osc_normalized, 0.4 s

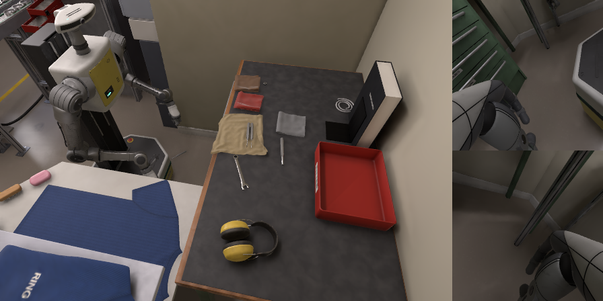R 360 -260 410, 6 4 -100, 64 -77 0, 8, tips 17 33 122, 18 68 124, 7 47 79, -11 43 71. L 272 324 380, -2 -3 -100, -71 70 0, 7, tips 17 -34 122, 18 -68 124, 7 -47 80, -11 -44 71. Base. Camera 930 -989 1820, -12 61 -78, 98 18 -1

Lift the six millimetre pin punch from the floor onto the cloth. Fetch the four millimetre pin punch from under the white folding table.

[-0.002, 0.001, -0.226, 0.000, 0.000, 0.000, 0.86, 0.000, 0.000, 0.000, 0.000, 0.000, 0.000, 0.000, 0.000, 0.000, 0.000, 0.000, 0.000, -0.001, -0.001, -0.230, 0.000, 0.000, 0.000, 0.86, 0.000, 0.000, 0.000, 0.000, 0.000, 0.000, 0.000, 0.000, 0.000, 0.000, 0.000, 0.000, 0.000, 0.000, 0.000]
